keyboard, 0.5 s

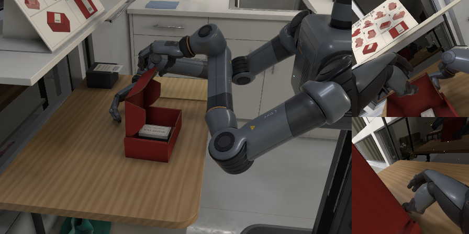R -166 653 1104, 15 65 -75, -98 1 -20, 44, tips 17 16 124, 26 77 125, 6 77 124, -15 77 121. L -67 457 1082, -42 88 22, 87 46 -18, 42, tips 16 -18 124, 26 -76 125, 6 -76 124, -15 -76 121. Base. Camera 1487, 0 51 86, 100 -1 0

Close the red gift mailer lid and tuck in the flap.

L> a49 r24 w4 k3 l16 z2 thumb 0 1 0
